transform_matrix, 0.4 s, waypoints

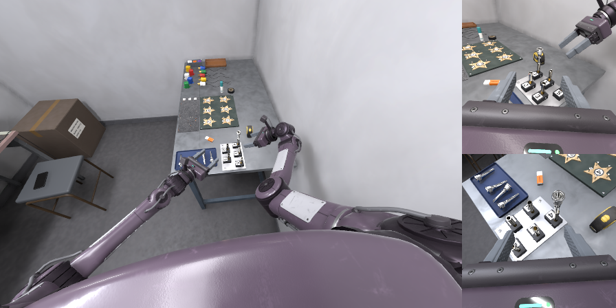R 640 -211 958, 44 58 -69, 77 -63 -5, 80. L 551 11 991, 69 -70 -20, -72 -70 -3, 72. Camera 127 -13 1593, 57 -11 -82, -18 -98 0
right matrix: 0.462 0.772 0.435 0.640 0.508 -0.633 0.584 -0.211 0.726 -0.049 -0.685 0.958; gripper: 0.080
left matrix: 0.118 -0.715 0.689 0.551 -0.166 -0.698 -0.697 0.011 0.979 -0.032 -0.201 0.991; gripper: 0.072

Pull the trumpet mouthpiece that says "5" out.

right matrix: 0.673 0.633 0.382 0.696 0.539 -0.774 0.333 -0.187 0.506 -0.018 -0.862 0.973; gripper: 0.052
left matrix: 0.128 -0.757 0.640 0.603 -0.133 -0.653 -0.746 -0.091 0.983 0.010 -0.184 0.982; gripper: 0.041
